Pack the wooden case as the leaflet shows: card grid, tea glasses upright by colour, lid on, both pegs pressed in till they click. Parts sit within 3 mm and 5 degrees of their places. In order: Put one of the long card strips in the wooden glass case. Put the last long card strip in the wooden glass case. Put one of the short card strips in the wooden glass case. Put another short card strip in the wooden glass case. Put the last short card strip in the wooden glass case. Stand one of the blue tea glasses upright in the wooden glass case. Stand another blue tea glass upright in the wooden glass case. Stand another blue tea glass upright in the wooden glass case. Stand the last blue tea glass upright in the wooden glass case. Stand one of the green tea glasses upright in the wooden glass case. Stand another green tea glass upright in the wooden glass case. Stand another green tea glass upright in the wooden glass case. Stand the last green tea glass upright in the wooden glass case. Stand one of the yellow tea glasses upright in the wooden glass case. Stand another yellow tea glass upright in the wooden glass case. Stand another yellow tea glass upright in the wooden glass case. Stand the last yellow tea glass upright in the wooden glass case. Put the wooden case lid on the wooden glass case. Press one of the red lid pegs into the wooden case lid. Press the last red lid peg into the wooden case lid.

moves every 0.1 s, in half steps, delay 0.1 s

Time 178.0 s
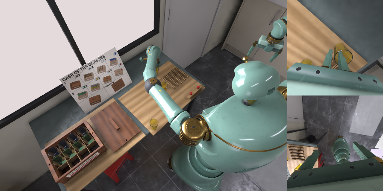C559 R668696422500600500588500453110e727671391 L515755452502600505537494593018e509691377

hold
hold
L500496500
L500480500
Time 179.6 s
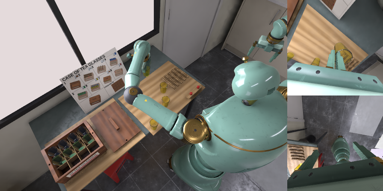C559 R668696422500600500588500453110e727671391 L498722428502600506542494591005e484674353

L437500409498512500500
L437500409498510500500
L435500409498510500500
L435500409498512500500
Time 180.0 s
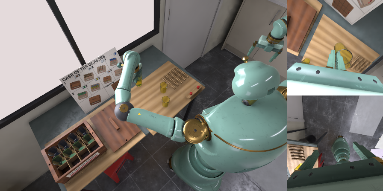C559 R668696422500600500588500453110e727671391 L484722408502600505549494587005e475676333

L435500409498512500500
L437500411500512500500
L437500411500510500500
L435500409498510500500
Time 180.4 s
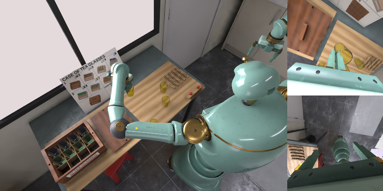C559 R668696422500600500588500453110e727671391 L468721386503600505558494581005e470679314

L435500409498512500500
L435502409498512500500
L435502409500510500500
L435500409500510500500
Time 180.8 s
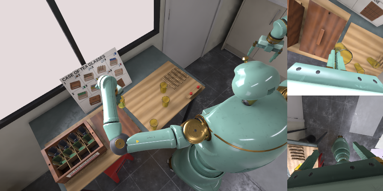C559 R668696422500600500588500453110e727671391 L454722366504600504564495576005e471683298

L437500409498512500500
L437500409498512500500
L437500411500510500500
L435500411500510500500
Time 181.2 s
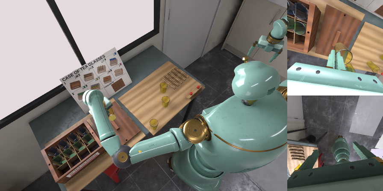C559 R668696422500600500588500453110e727671391 L440722347505600504571494571005e474685285

L435500411498512502500
L437500409498510502500e508510479
L437500411500508502500e503512486
L437502413500506500500
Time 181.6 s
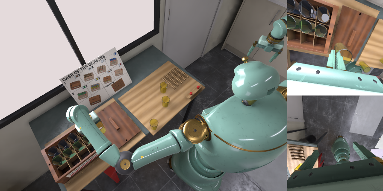C559 R668697422500600500588500453110e727671391 L427722327505600503576494565005e476687279

L442504419498506500500
L455508435
L469510454
L482510476
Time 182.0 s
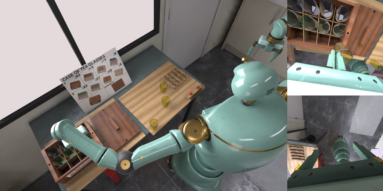C559 R668696422500600500588500453110e727671391 L416723313506600503578493562005e476687280

L493508493500500502500
L500506500
L502504500
hold
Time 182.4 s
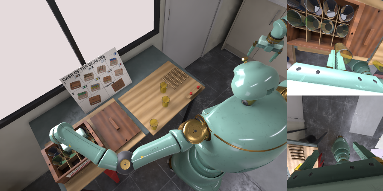C559 R668696422500600500588500453110e727671391 L414725310505600503578494562005e476687280

hold
hold
L500518500
L498538502
L498554502502500498500
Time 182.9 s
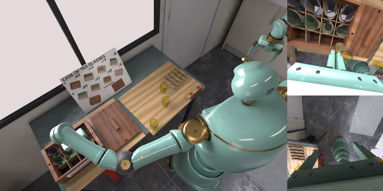C559 R668696422500600500588500453110e727671391 L414727310505600502578494562005e476688279

L500562502
L502568500
L500566500
Re502500500 L500554498e502512498
